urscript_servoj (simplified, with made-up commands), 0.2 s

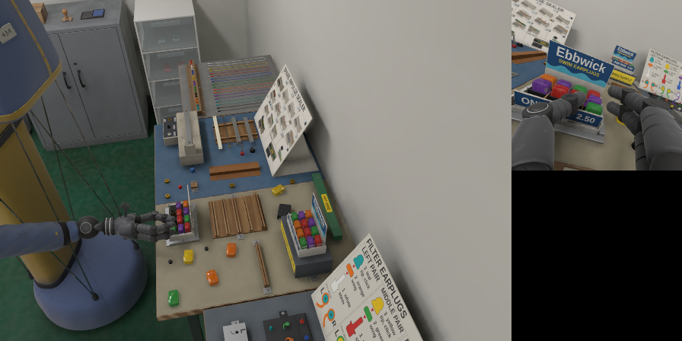R joints 26 56 -101 105 66 -13 118, 621 -287 70, 96 24 -14, 27 -91 30, 36, tips 0 -30 177, 15 28 178, -15 29 178. Torso joints 919. Base. Camera 1050 -1227 1188, -10 74 -67, 99 10 -3
servoj([0.4578, 0.9748, -1.7544, 1.8375, 1.1592, -0.2207, 2.0639])
rq_move(195)
set_thumb([0.000, -0.030, 0.177])
set_index([0.015, 0.028, 0.178])
set_middle([-0.015, 0.029, 0.178])
set_torso([0.919])
set_base([0.000, 0.000, 0.0000])

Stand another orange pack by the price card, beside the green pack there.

servoj([0.4732, 1.0015, -1.7591, 1.8692, 1.1268, -0.2346, 2.0327])
rq_move(194)
set_thumb([0.000, -0.031, 0.177])
set_base([0.000, 0.000, -0.0003])
